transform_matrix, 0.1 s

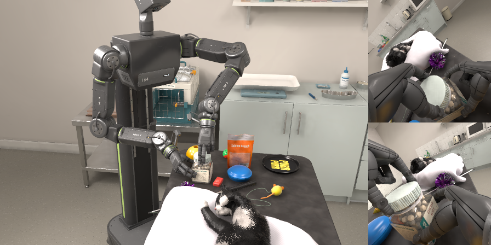R 499 -64 43, 67 61 -42, 68 -74 0, 69, tips 12 -3 105, 20 79 105, 5 79 105, -8 35 47, -18 35 43. L 518 -45 102, -1 0 -100, -72 70 1, 62, tips 12 -3 104, 19 -80 107, 4 -74 105, -9 -36 47, -18 -35 43. Camera 1471 -837 783, -74 55 -40, 60 80 -1
right matrix: 0.310 0.677 0.667 0.499 0.285 -0.736 0.614 -0.064 0.907 0.000 -0.422 0.043; gripper: 0.069; thumb: 0.012 -0.003 0.105; index: 0.020 0.079 0.105; middle: 0.005 0.079 0.105; ring: -0.008 0.035 0.047; little: -0.018 0.035 0.043
left matrix: -0.697 -0.717 -0.011 0.518 -0.717 0.697 0.000 -0.045 0.008 0.008 -1.000 0.102; gripper: 0.062; thumb: 0.012 -0.003 0.104; index: 0.019 -0.080 0.107; middle: 0.004 -0.074 0.105; ring: -0.009 -0.036 0.047; little: -0.018 -0.035 0.043

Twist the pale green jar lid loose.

right matrix: 0.312 0.674 0.669 0.501 0.284 -0.738 0.612 -0.064 0.907 -0.001 -0.422 0.042; gripper: 0.054; thumb: 0.014 0.030 0.104; index: 0.019 0.063 0.106; middle: 0.004 0.059 0.102; ring: -0.008 0.036 0.047; little: -0.018 0.034 0.044
left matrix: -0.312 -0.950 -0.006 0.519 -0.950 0.312 0.002 -0.046 0.000 0.006 -1.000 0.102; gripper: 0.047; thumb: 0.017 -0.039 0.098; index: 0.018 -0.070 0.108; middle: 0.005 -0.060 0.103; ring: -0.009 -0.036 0.046
